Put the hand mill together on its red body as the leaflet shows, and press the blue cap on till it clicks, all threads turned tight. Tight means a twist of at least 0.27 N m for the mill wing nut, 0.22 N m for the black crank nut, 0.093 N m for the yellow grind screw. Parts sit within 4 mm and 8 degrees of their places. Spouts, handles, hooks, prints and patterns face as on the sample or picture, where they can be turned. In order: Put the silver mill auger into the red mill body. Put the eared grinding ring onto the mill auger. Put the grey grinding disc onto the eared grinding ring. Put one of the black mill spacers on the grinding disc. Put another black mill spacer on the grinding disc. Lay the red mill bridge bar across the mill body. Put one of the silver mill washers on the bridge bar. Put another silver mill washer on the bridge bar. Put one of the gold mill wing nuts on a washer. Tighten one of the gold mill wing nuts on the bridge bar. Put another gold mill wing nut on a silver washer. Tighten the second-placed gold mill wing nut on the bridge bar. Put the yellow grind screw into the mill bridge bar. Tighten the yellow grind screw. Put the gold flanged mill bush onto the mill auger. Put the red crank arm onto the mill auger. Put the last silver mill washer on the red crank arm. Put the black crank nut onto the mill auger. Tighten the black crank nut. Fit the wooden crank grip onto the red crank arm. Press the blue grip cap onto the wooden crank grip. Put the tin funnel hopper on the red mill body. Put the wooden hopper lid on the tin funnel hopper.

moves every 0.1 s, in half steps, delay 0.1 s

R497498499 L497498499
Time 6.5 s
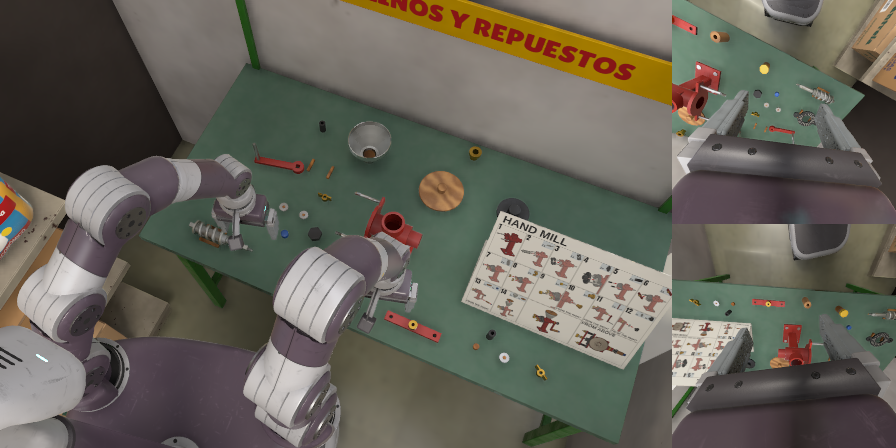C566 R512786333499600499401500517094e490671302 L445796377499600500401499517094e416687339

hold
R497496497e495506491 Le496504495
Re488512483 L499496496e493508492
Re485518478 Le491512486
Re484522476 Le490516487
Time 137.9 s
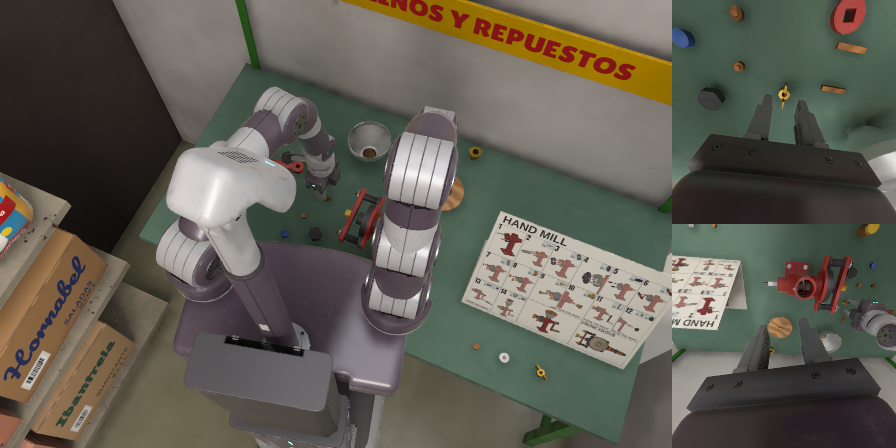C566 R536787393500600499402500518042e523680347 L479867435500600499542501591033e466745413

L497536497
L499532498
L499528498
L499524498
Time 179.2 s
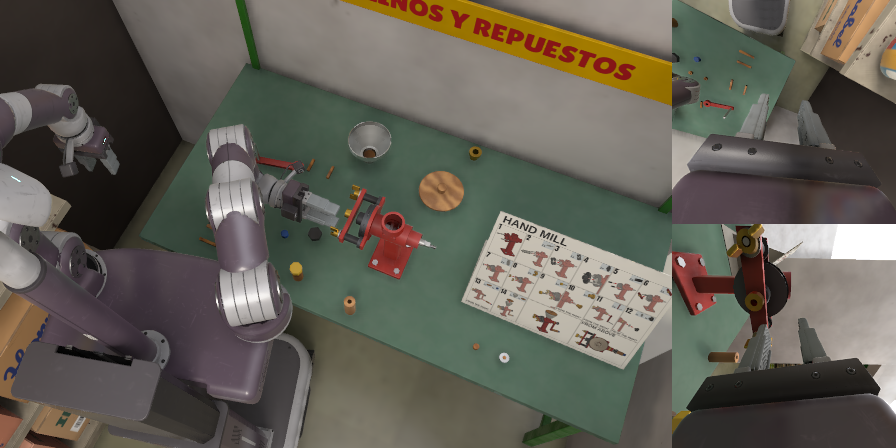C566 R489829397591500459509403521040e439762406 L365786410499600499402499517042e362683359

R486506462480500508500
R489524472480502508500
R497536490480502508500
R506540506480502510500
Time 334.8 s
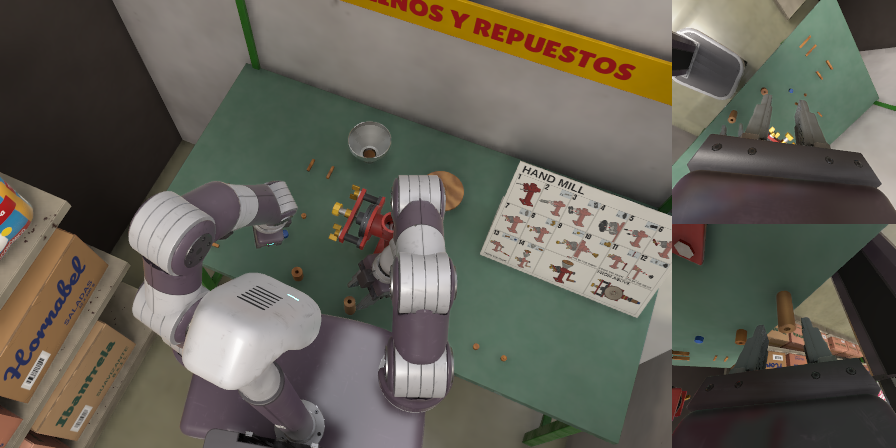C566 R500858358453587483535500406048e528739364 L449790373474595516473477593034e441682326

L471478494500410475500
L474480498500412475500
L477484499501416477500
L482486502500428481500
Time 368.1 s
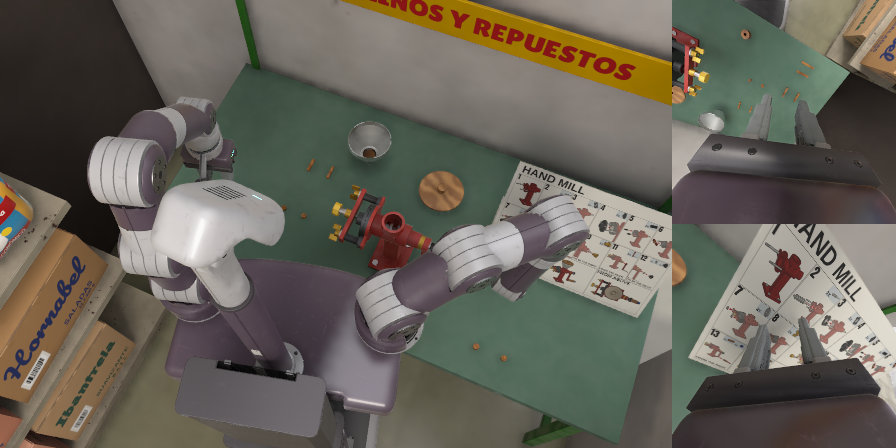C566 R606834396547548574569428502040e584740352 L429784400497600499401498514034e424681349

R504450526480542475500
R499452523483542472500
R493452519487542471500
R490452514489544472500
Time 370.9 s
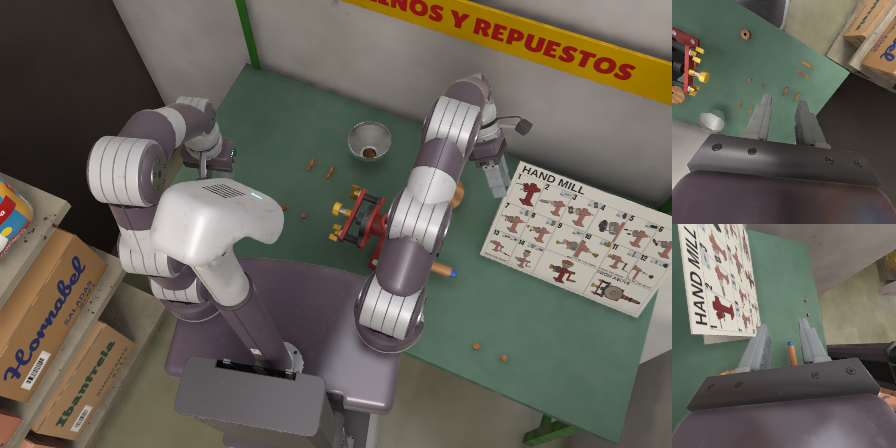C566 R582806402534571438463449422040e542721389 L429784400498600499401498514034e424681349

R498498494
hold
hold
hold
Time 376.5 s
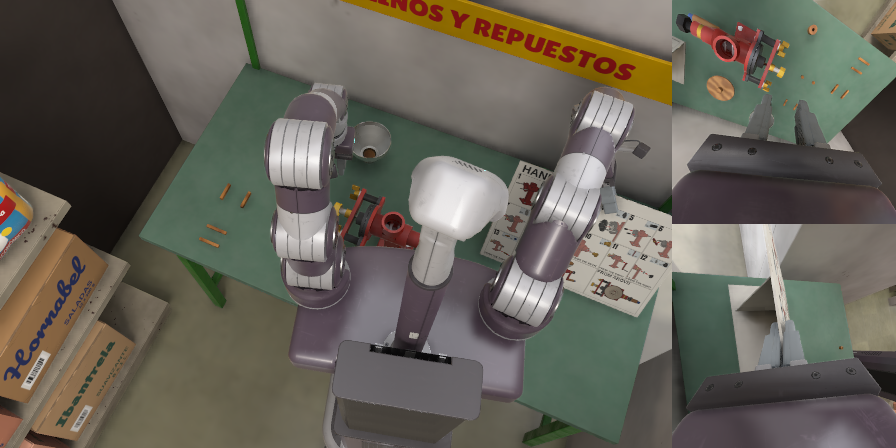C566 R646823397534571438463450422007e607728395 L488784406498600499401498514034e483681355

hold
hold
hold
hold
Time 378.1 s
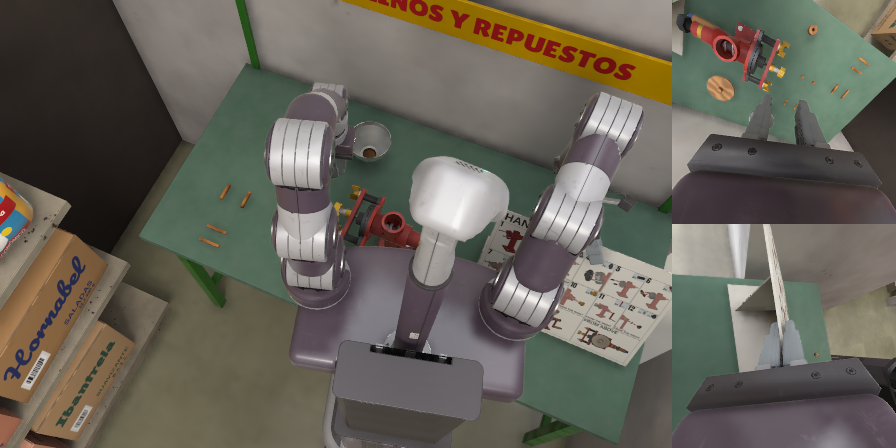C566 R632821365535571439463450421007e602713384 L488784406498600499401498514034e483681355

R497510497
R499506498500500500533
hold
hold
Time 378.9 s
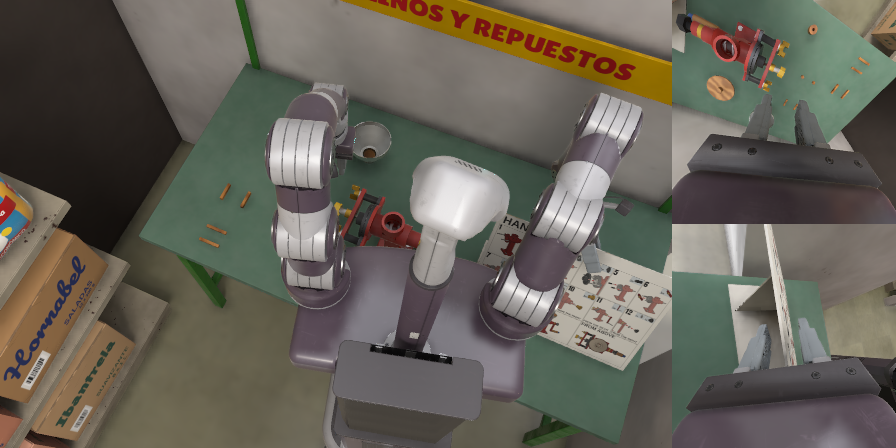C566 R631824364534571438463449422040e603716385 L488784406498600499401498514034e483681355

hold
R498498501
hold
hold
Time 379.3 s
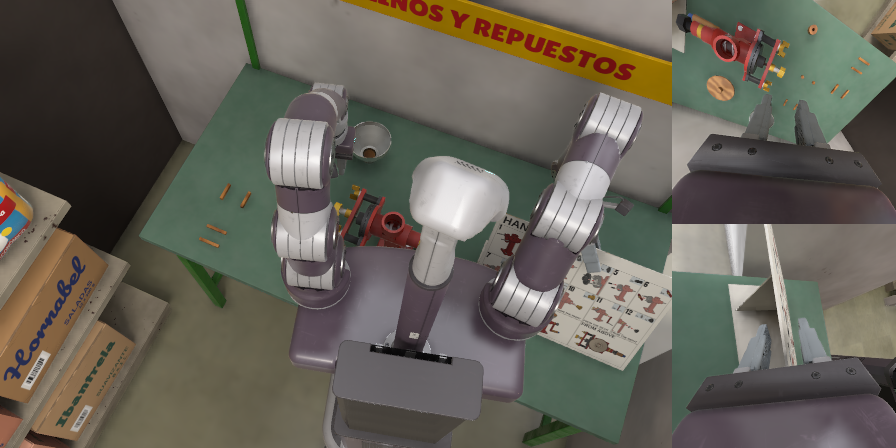C566 R631824364534571438463450422040e603716385 L488784406498600499401498514034e483681355

R499498498
hold
hold
hold
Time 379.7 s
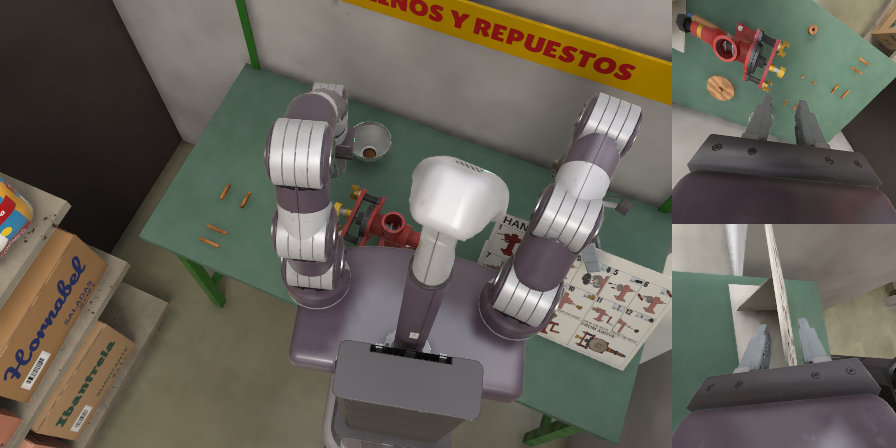C566 R631824364534571438463450422040e603716385 L488784406498600499401498514034e483681355

hold
hold
hold
hold
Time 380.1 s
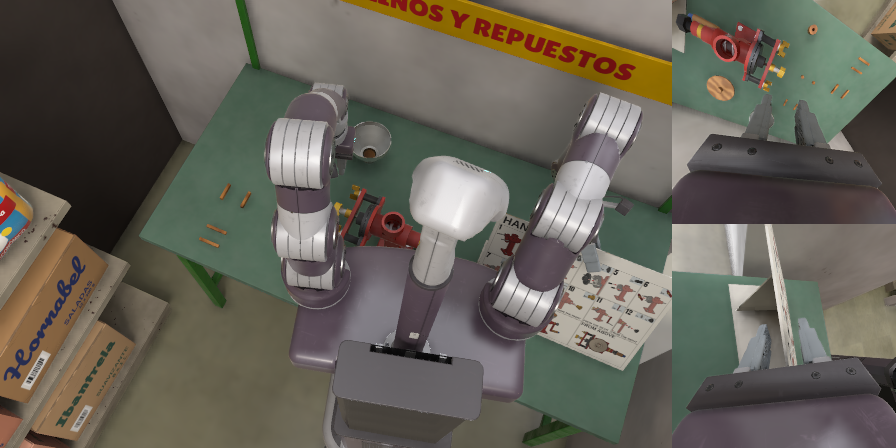C566 R631824364534571438463450422040e603716385 L488784406498600499401498514034e483681355

hold
hold
hold
hold
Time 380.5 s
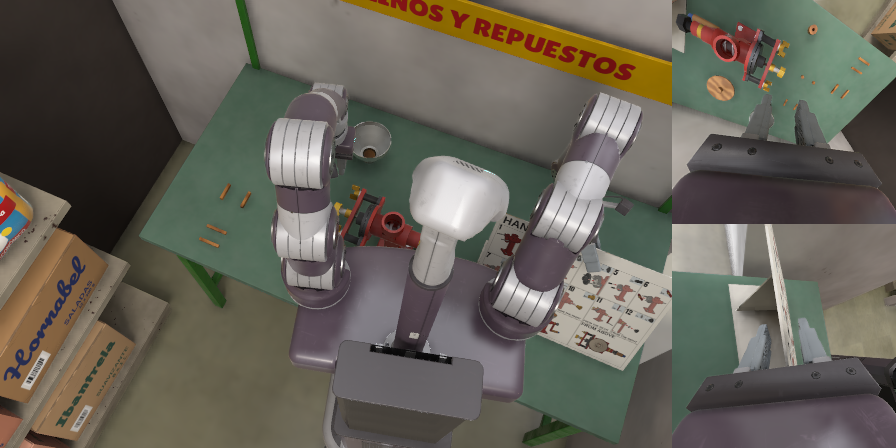C566 R631824364534571438463450422040e603716385 L488784406498600499401498514034e483681355

hold
hold
hold
hold
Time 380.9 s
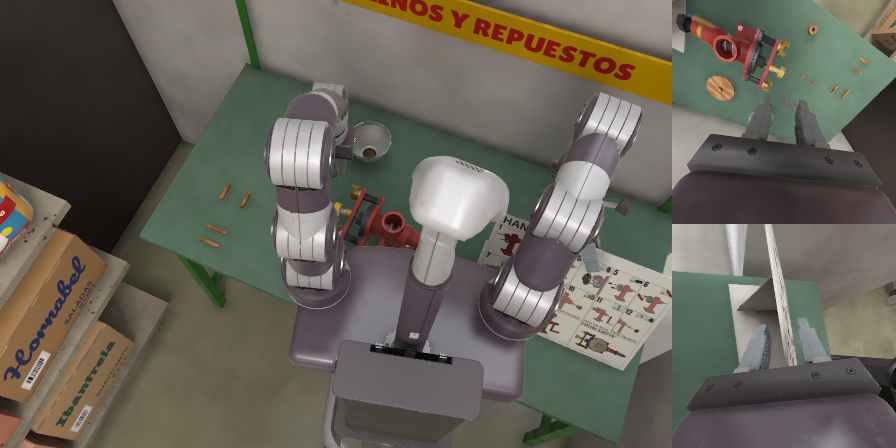C566 R631824364534571438463450422040e603716385 L488784406498600499401498514034e483681355

hold
hold
hold
hold
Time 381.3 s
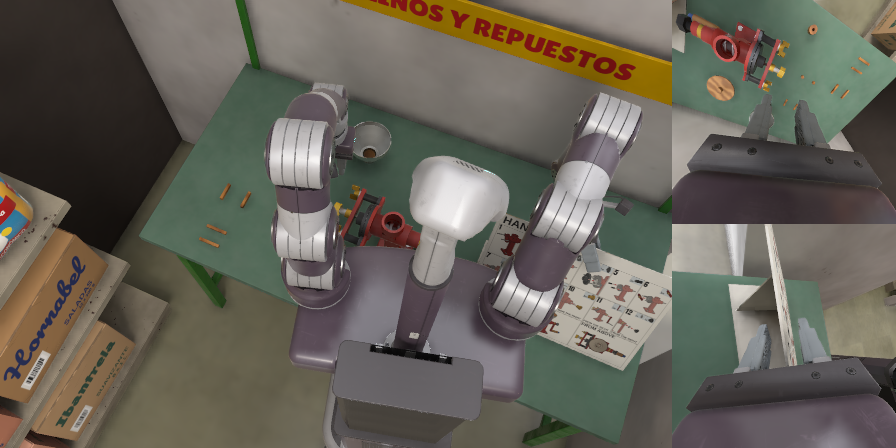C566 R631824364534571438463450422040e603716385 L488784406498600499401498514034e483681355

hold
hold
hold
R488476516 L505520522498482501492
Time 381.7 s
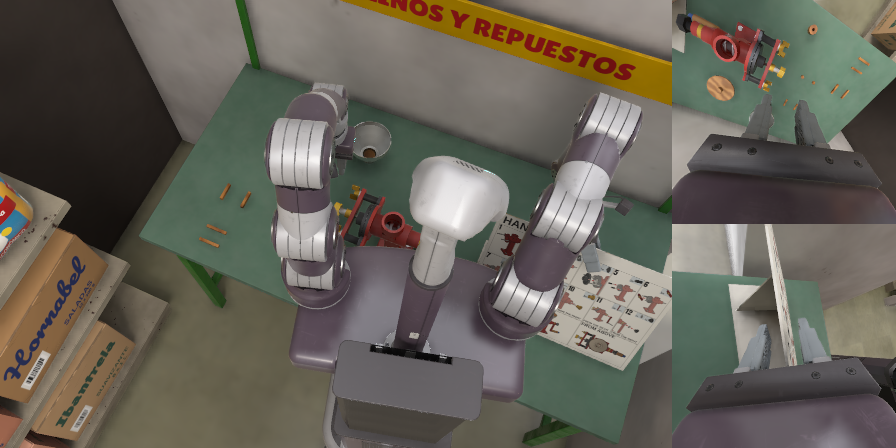C566 R631824364534571438463450422040e603716385 L488784406498600499401498514034e483681355

R476454537 L510542547496464501500
R469440549 L517566574494454500500
R470442551500500500500 L520582590494450500500
R479458548503494503500 L522592596498450501500
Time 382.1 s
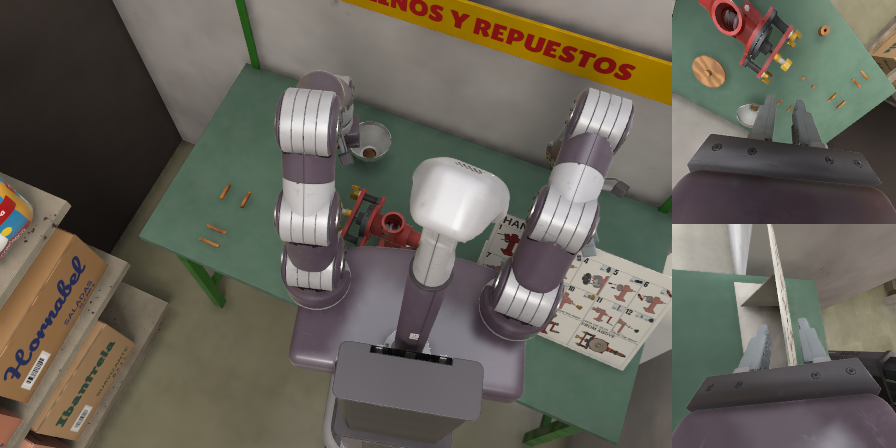C566 R627814372535571439463450421040e598710384 L491795417498600495401497489026e485685370

R488476543507484508500 L523594593503450501500
R496488535510466518500 L522596590505452503500
R497494530508450527500 L521598588509454501500
R499494532500434527500 L520602584510454499500
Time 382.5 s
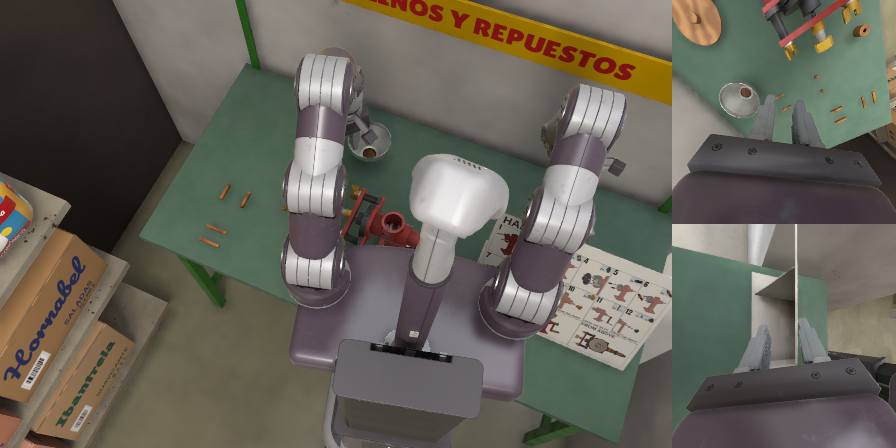C566 R625810381538577449483452414040e593705382 L496815437498600493411495455026e490700396

R499492532495424523500 L519606580510456499500
R499492530489418518500 L516608571508460500500
R498492528485416513500 L513602557508464500500
R498492528482416510500 L509582535506474498500
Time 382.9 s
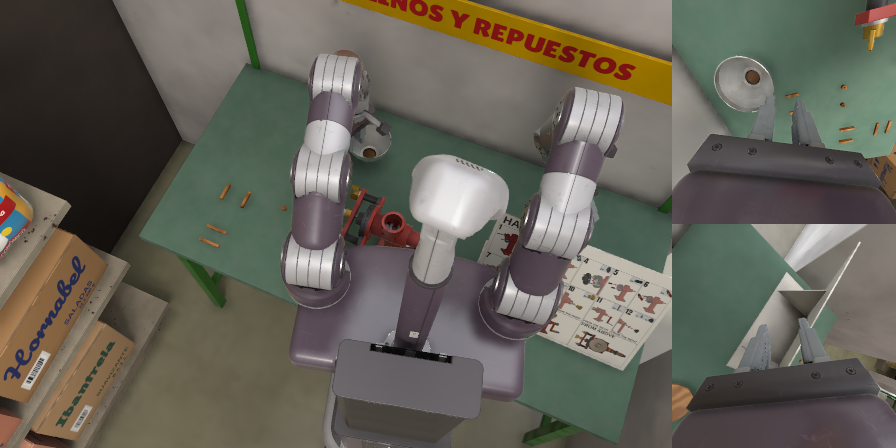C566 R625809388548582469538449423040e589700377 L500837453499600497428497431026e493720413

R498490528482416508500 L503560518504484499500
R498490526480416504500 L499530504504492499500
R496490526478416503500 L500510500
R494490527477416501500 L500498500
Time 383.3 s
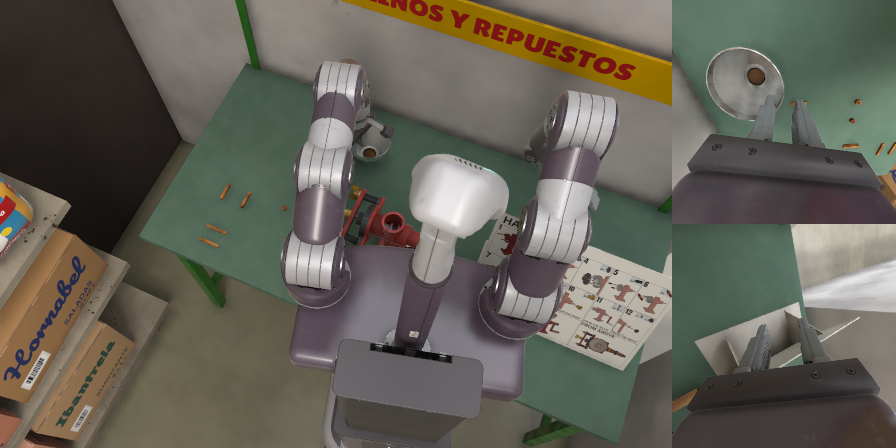C566 R625807394557582489576443468040e585697374 L500848456500600499436499423026e494732419

R494488527477416499500
R494488527478416496500
R491488526478416496500
R489488524479416494500
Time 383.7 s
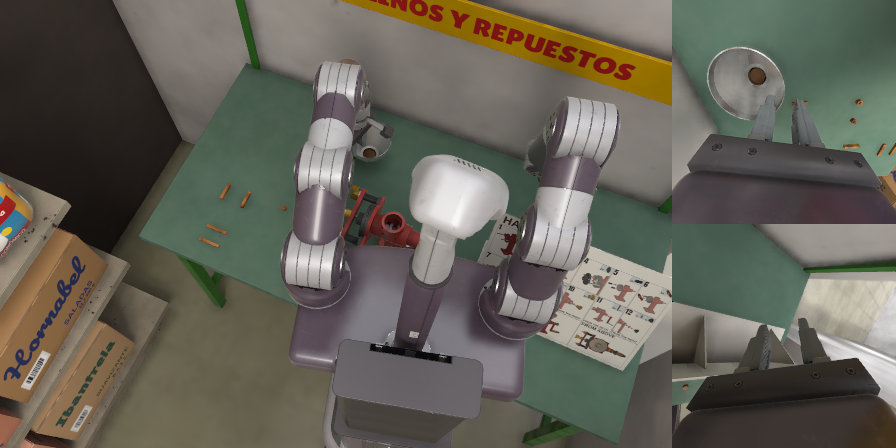C566 R624806401557581511577442527040e584694369 L501848456500600499436499423026e494732419

R489488524481418493500
R489486524481418491500
R487486525482416489500
R485486526484416488500
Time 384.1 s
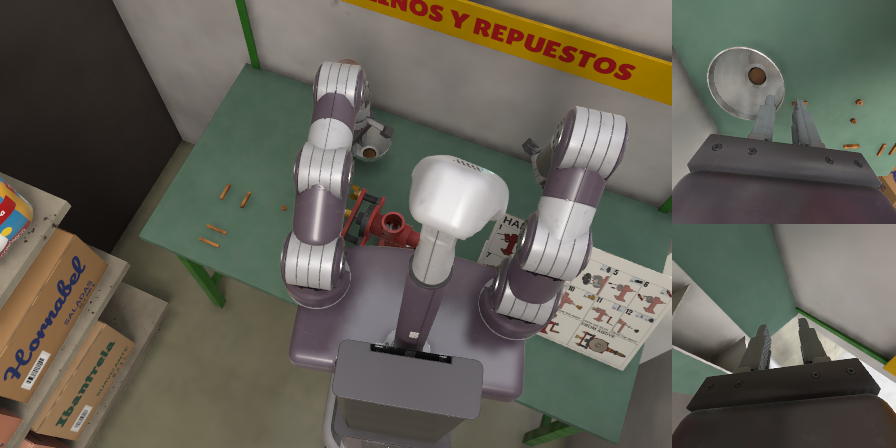C566 R621803406548582531542447574040e585692363 L501848456500600499436499423026e494732419

R484486524483416486500e511494474
R481484521481416487500e510492478
R481484519479422488500
R481486514478442496500
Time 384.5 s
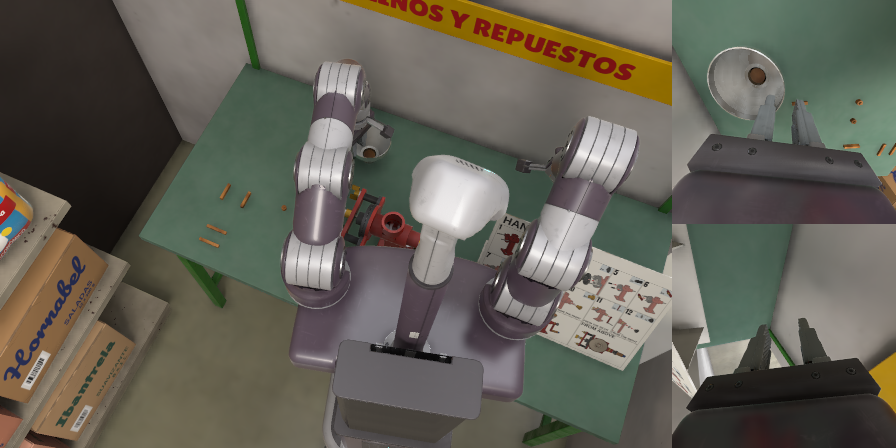C566 R618801411531584544486458590040e586690358 L501848456500600499436499423026e494732419

R482486510476464505500
R482486508478476509500
R485490505481484506500
R490496501484488503500
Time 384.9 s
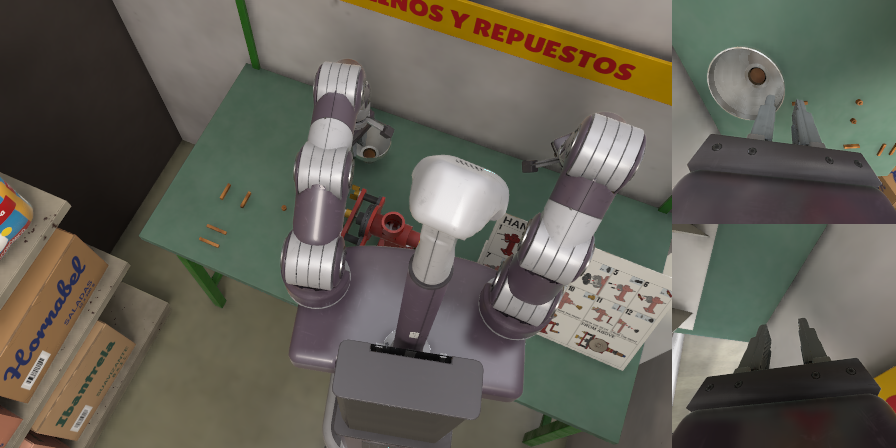C566 R614798414517591537463471588040e587688357 L501848456500600500436499423026e494732419

R491496499486488502500
R491494499486488502500
R489492499486488502500
R489492499484482501500
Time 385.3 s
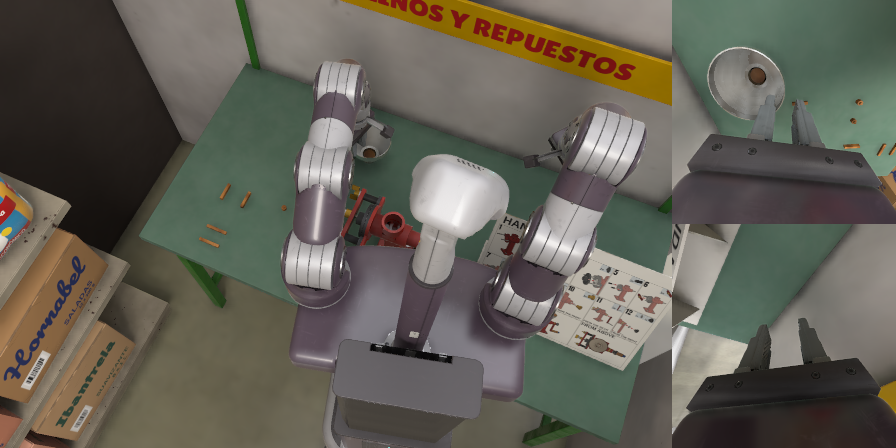C566 R613798414513595528456480588040e588687359 L501848456500600500436499423026e494732419

R485490500479456498500
R481486500475430495500
R477484499473416494500
R475482495474416496500
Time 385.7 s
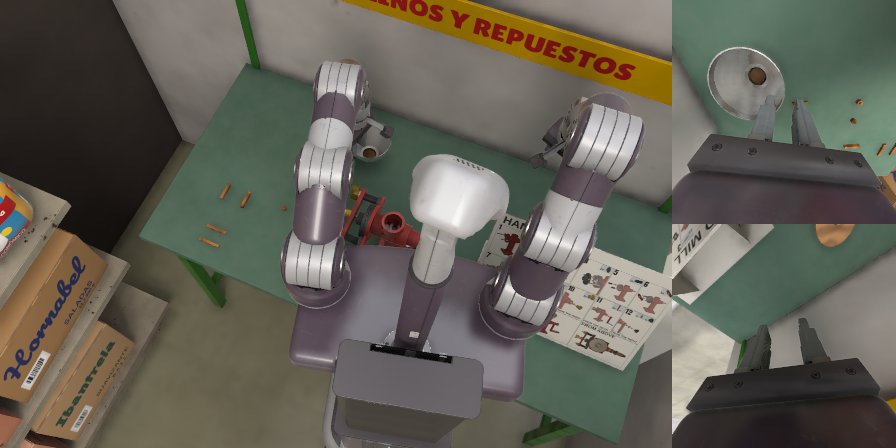C566 R610795414507598516427494568040e587687360 L501848456500600500436499423026e494732419

R474480491479426500500
R472478484484440501500
R458470465492460500500
R444466442498478501500
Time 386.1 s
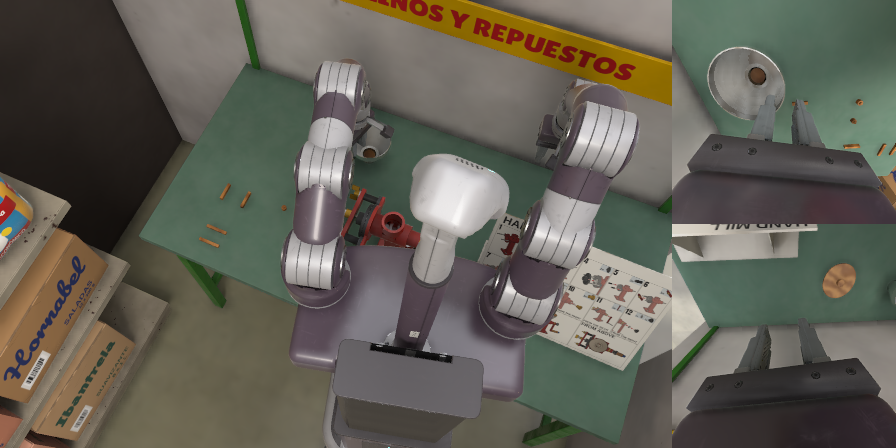C566 R604791412502600504403501524040e586687361 L501848456500600499436499423026e494732419

R443472417496488501500
R454484407494494502500
R471494421492498502500
R484502442493502504500
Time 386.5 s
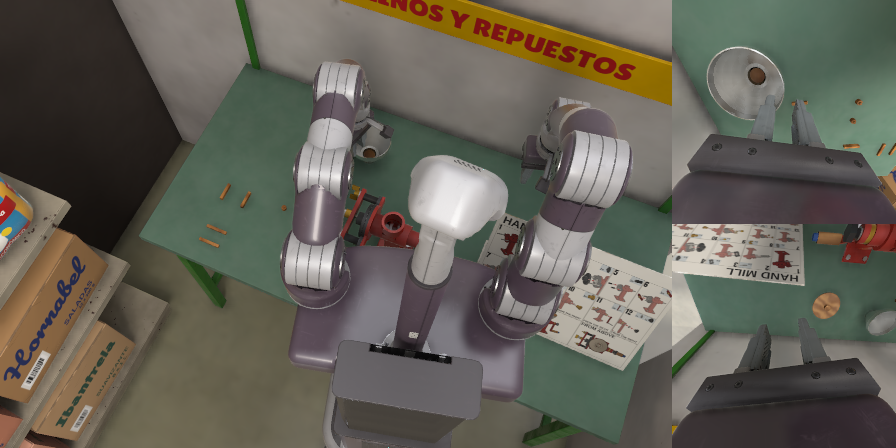C566 R593786396501600502401501516040e579682347 L500848456500600500436499423026e494732419

R493502471
hold
R499500496
hold
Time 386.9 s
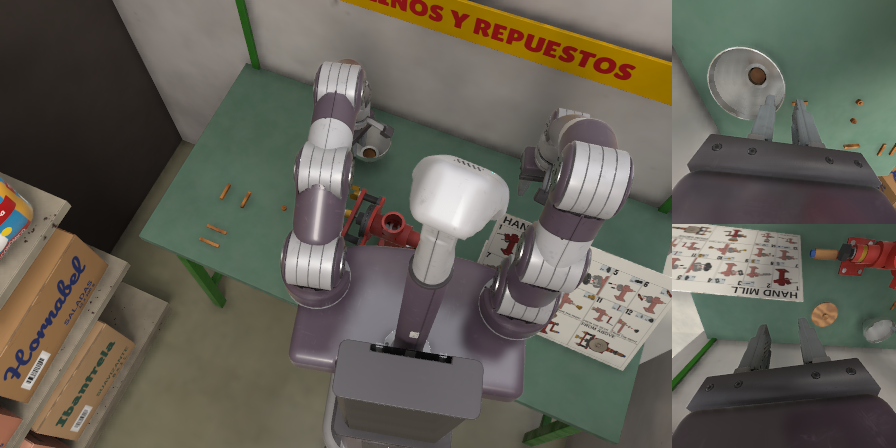C566 R592787391500600499401500517040e578681343 L501848456500600499436499423026e494732419

hold
hold
hold
hold
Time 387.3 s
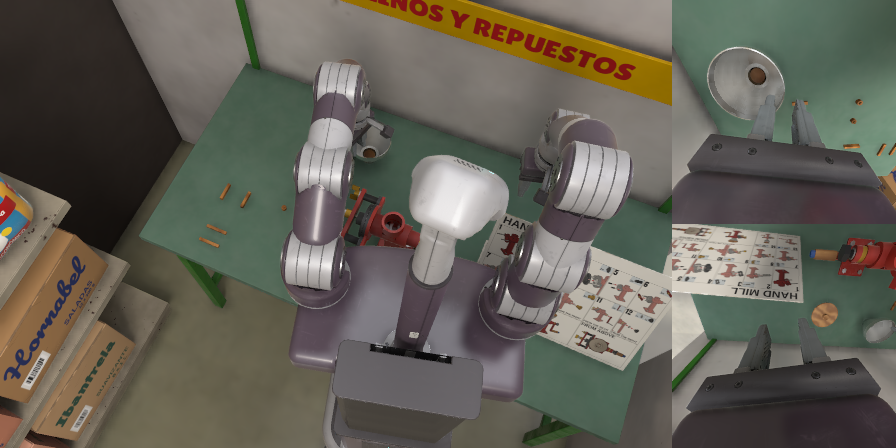C566 R592787391500600499401500517040e578681343 L501848456500600500436499423026e494732419

hold
R499498498
hold
hold
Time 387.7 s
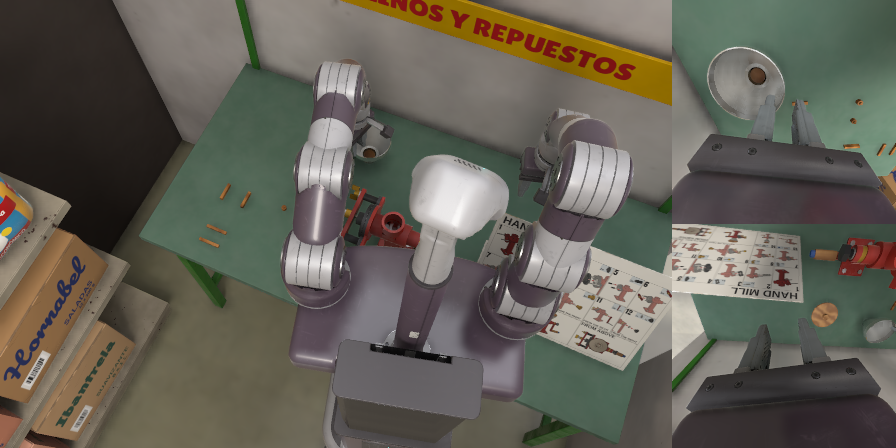C566 R592787391500600499401500517040e578681343 L501848456500600500436499423026e494732419

hold
L499502498
L499516498
L501532497
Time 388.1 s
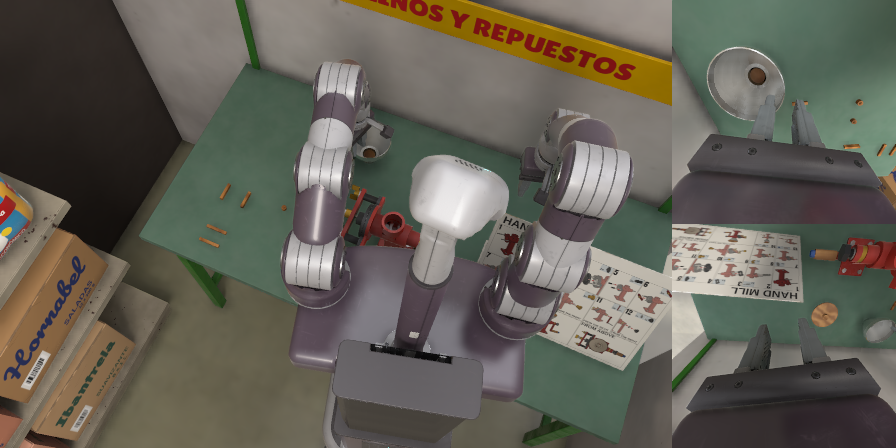C566 R592787391500600499401500517040e578681343 L501848456500600500436499423026e494732419

L501536497
L499532498
L499528498
L499522498
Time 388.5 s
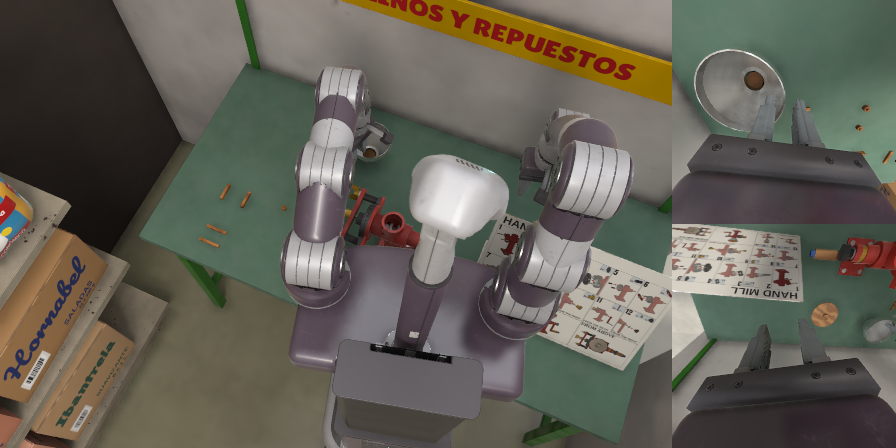C566 R592787391500600499401500517040e578681343 L501856456500600499436499423026e495738421

L499512498
hold
hold
L499498498500500500474
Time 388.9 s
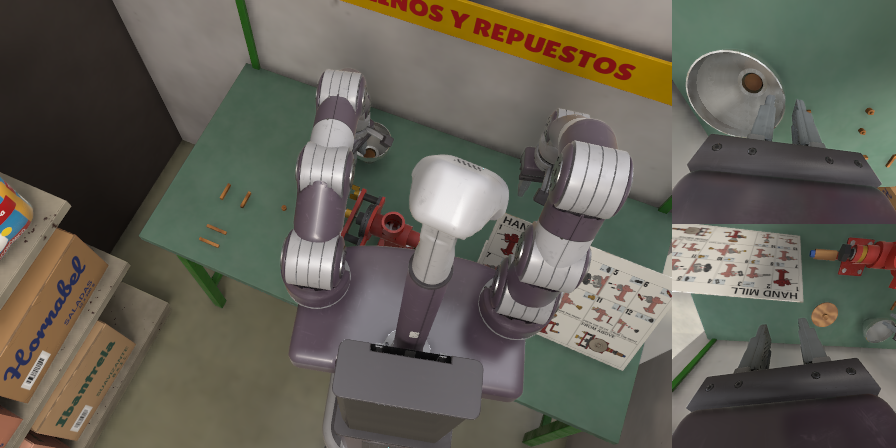C566 R592787391500600499401500517040e578681343 L501858456500600499436499423026e495741421

hold
hold
hold
hold
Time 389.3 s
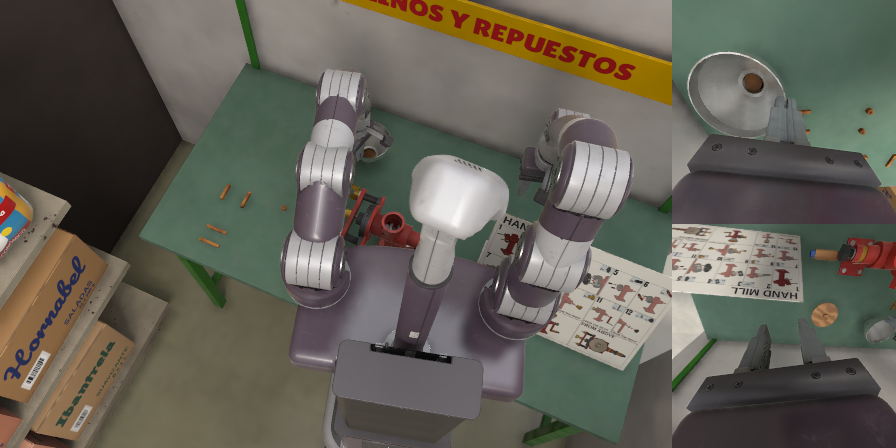C566 R592787391500600499401500517040e578681343 L501858456500600499436499423003e495741421

hold
hold
hold
hold
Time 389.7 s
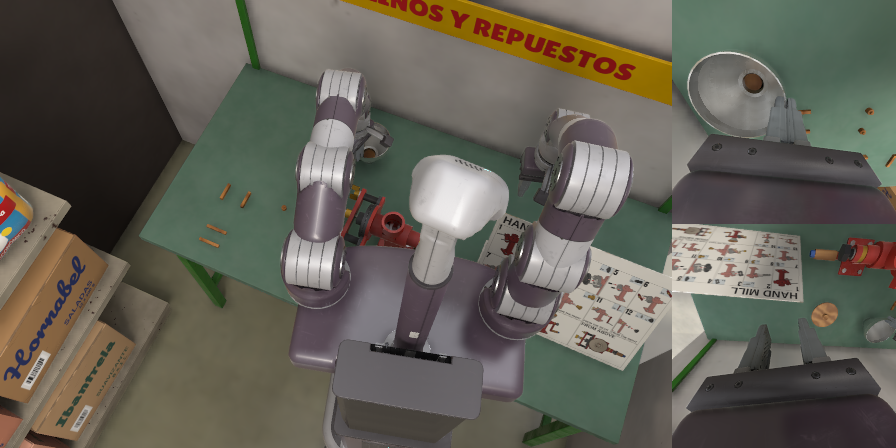C566 R592787391500600499401500517040e578681343 L501858456500600499436499423003e495741421

hold
hold
hold
hold
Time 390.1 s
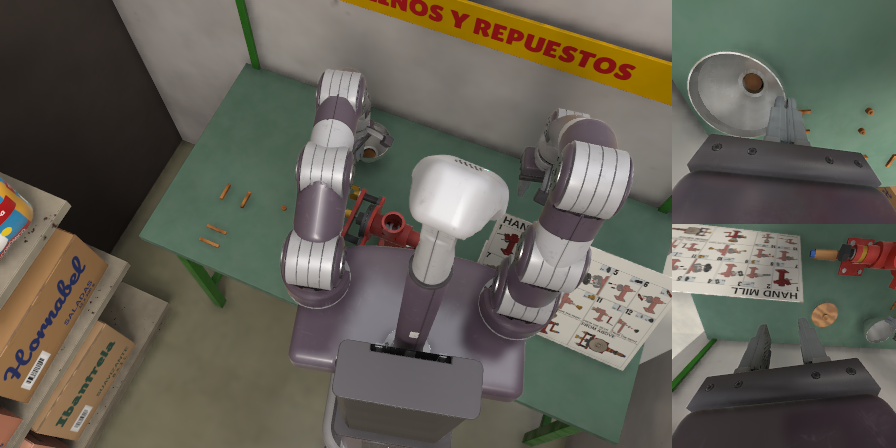C566 R592787391500600499401500517040e578681343 L501858456500600499436499423003e495741421

L499468498
L499434496500506500500
L495402485500526500500
L490384469500548500500
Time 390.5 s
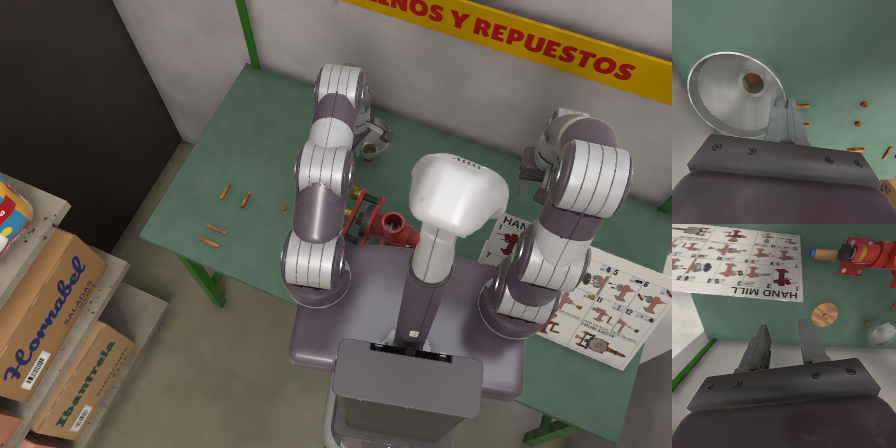C566 R592787391500600499401500517040e578681343 L500850456500600500433499426003e495736420

L484378455498564501500
L480382443496574499500
L476388436496580499500
L474390431497584499500
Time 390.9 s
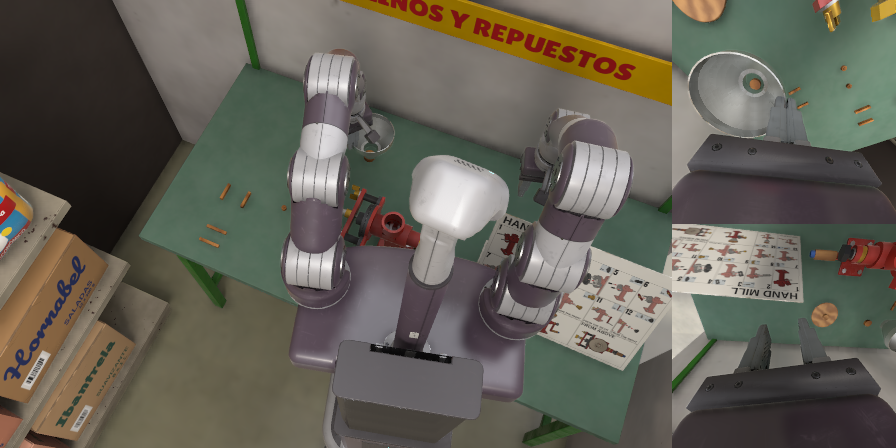C566 R592787391500600499401500517040e578681343 L497826446500600499406499465003e492714409

L473392427500588500500
L472396425500590500500
L476406430502586499500
L478418438502580499500
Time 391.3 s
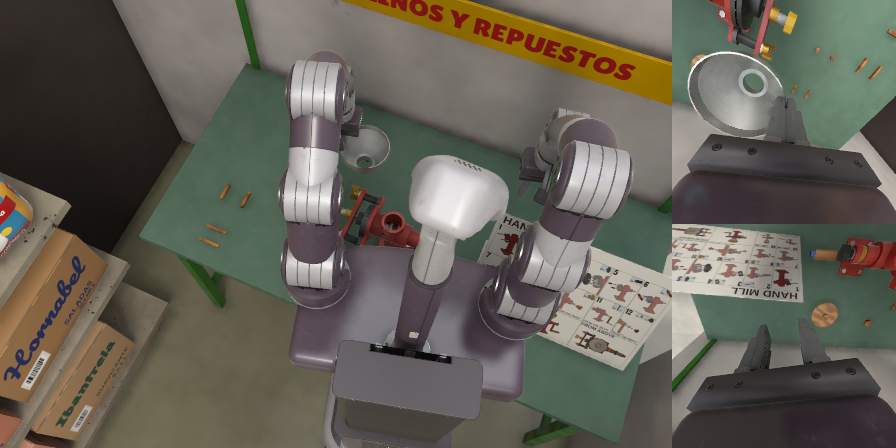C566 R592787391500600499401500517040e578681343 L491804431500600499404500528003e487695390

L484442455502564499500
L490466474500544500500
L496484489500524500500
L499494496
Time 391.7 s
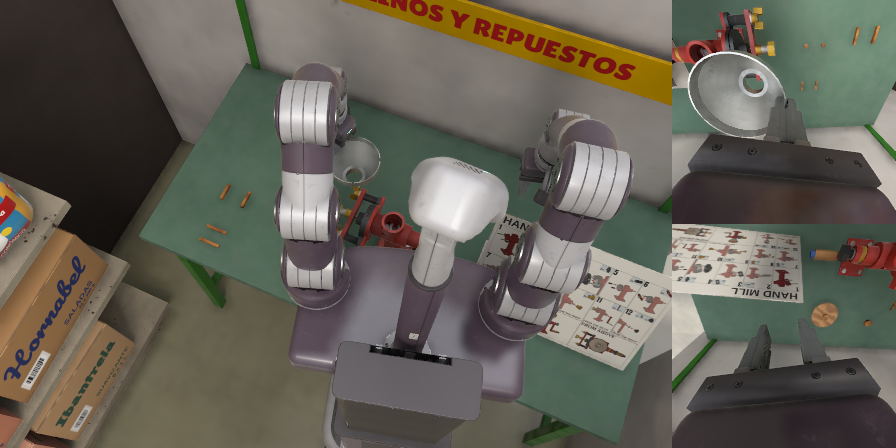C566 R592787391500600499401500517040e578681343 L488794424500600500423500563003e484687376

hold
hold
hold
hold
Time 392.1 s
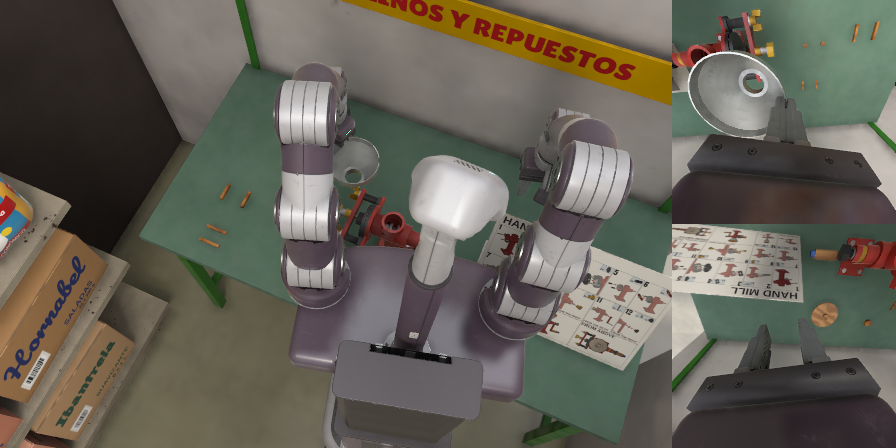C566 R592787391500600499401500517040e578681343 L488794423500600500424500565003e484687375

hold
hold
B496493500
B488481500
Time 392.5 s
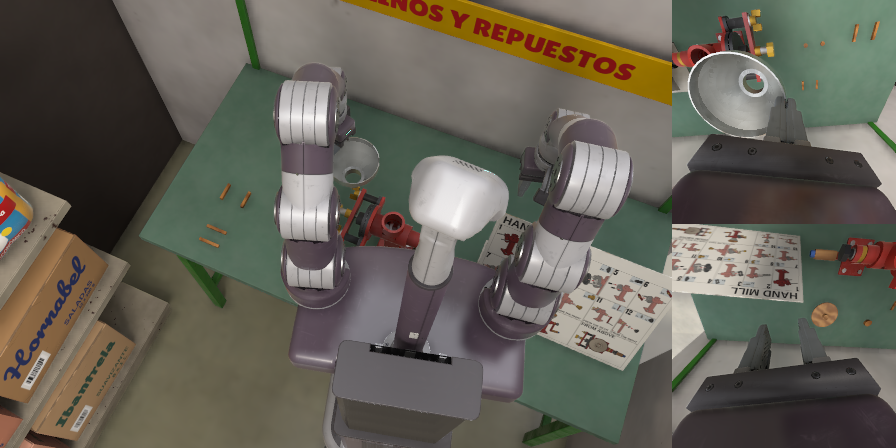C566 R592787391500600499401500517040e578681343 L488794423500600500424500565003e484687375

B479468500
B474459500
B471454501
B473457501
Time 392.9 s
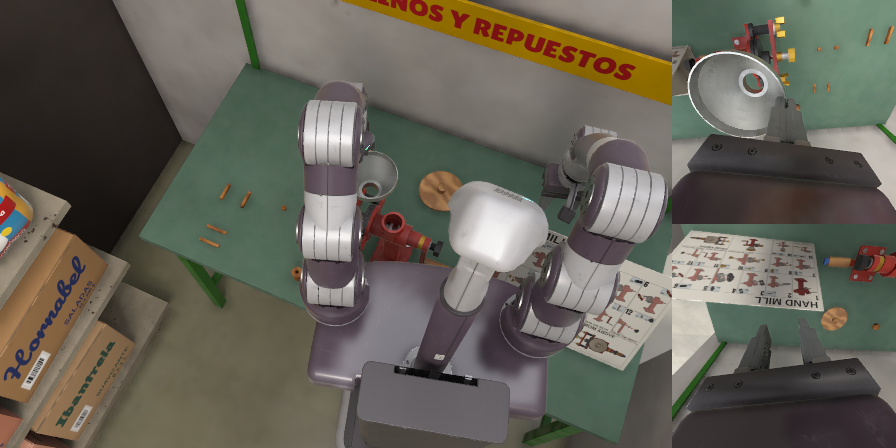C566 R604787379500600499401500517040e588681333 L500794412500600501424500565003e494686365

B478466500
B487479500
hold
hold
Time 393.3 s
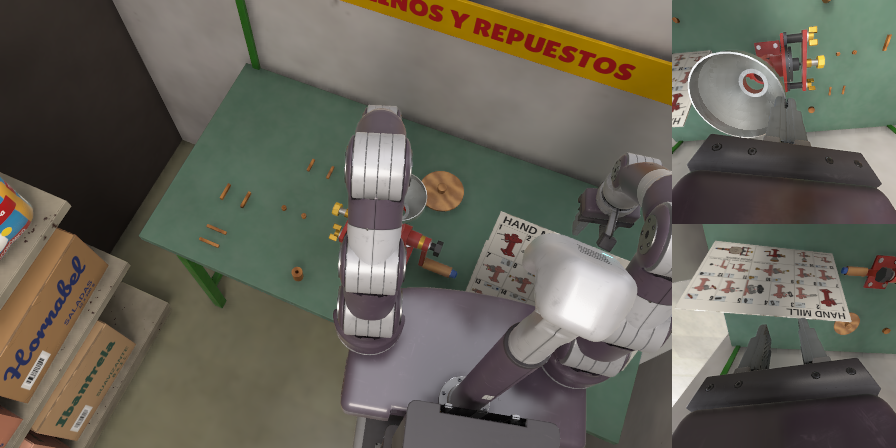C566 R616787369499600500401499517040e601681322 L513793401499600501424499565003e507687354

L494502506497500499500
hold
R506500494500500500500
hold
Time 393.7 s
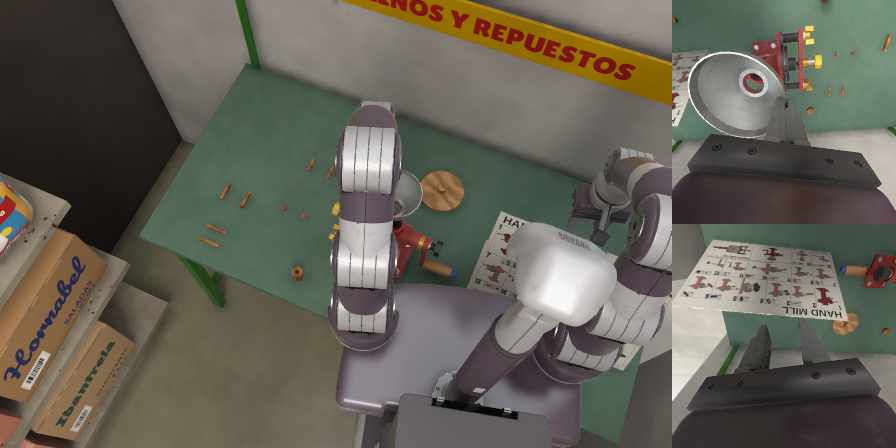C566 R614787371500600499401500517040e601681322 L511794403500600500424500565003e507687354

hold
hold
hold
hold
